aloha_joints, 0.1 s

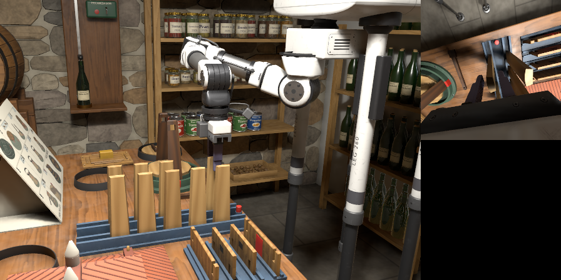R joints 50 105 -85 136 -76 83 -93, 553 110 160, 0 0 -100, 4 100 0, 32. Torso joints 666. Base. Camera 893 978 502, -34 -90 -29, -94 35 2
[0.875, 1.826, -1.486, 2.368, -1.328, 1.448, -1.616, 0.29, 0.666, 0.000, 0.000, 0.000]

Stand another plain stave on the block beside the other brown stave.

[0.876, 1.825, -1.488, 2.367, -1.331, 1.447, -1.618, 0.00, 0.666, 0.000, 0.000, 0.000]
